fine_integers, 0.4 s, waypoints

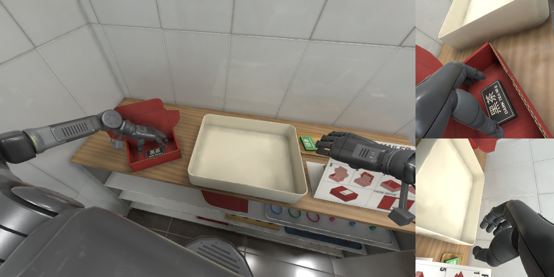R 459 -208 1037, 61 1 -79, 11 99 9, 35, tips 15 22 125, 21 72 125, 4 72 125, -12 72 122, -28 74 109. L 375 424 853, 0 0 -100, -68 73 0, 96, tips 15 10 124, 21 -100 126, 4 -104 125, -13 -104 121, -28 -103 103. Base. Head 22 50. Camera 64 30 1448, 59 24 -77, 38 -93 0
45939,-20827,103691,1784,24835,703,3456,1503,2207,12451,2069,7153,12514,428,7173,12536,-1235,7191,12184,-2757,7404,10940,37456,42368,85277,11435,-29257,-15,9600,1484,994,12372,2081,-9960,12613,359,-10357,12526,-1252,-10364,12149,-2818,-10292,10309,0,0,0,3854,8740

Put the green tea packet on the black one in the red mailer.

45944,-20814,103691,1788,24828,706,3404,1512,2203,12452,2067,7077,12564,429,7176,12533,-1236,7252,12187,-2750,7392,10939,36785,40474,91872,11142,-29630,-157,9600,1479,982,12389,2095,-10294,12497,362,-10401,12524,-1246,-10445,12141,-2818,-10287,10314,4,-18,0,3867,8737
